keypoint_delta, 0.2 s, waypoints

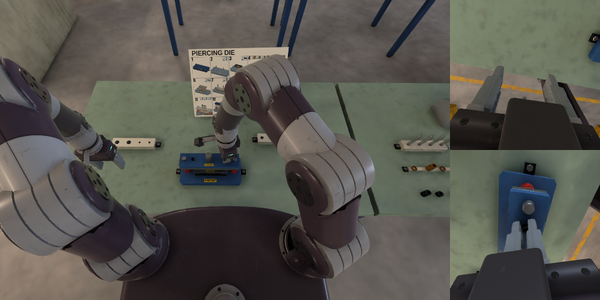R 4 737 374, 1 100 -1, 32 -1 -95, 11. L -383 679 318, 0 100 -1, 100 0 1, 63. Base. Head -1 61. Camera 1733, 0 88 48, 100 0 0

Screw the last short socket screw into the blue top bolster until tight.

R500500499512499491485500510 L500500500 B500500500 E500500
